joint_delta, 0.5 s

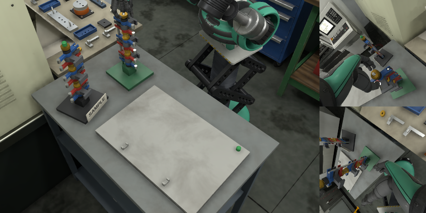R joints 0 77 30 119 122 -81 105, 404 -236 247, -2 99 -17, 40 -15 -90, 96, tips 15 -12 123, 21 106 124, 4 106 125, -13 107 122, -28 104 102. L joints 138 0 -95 71 92 -96 82, 499 -94 345, 0 1 -100, -97 -25 0, 43, tips 14 -18 125, 24 -76 126, 6 -76 125, -10 -41 66, -22 -39 60. Torso joints 230. Base. Camera 918 925 1079, -31 -55 -77, -86 50 -1

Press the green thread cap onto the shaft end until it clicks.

R500500500501500501501500t500500500r500500500l500500500 L451619593567516626160499t500500500i500500500m500500500r500500499l500500500 B500500500
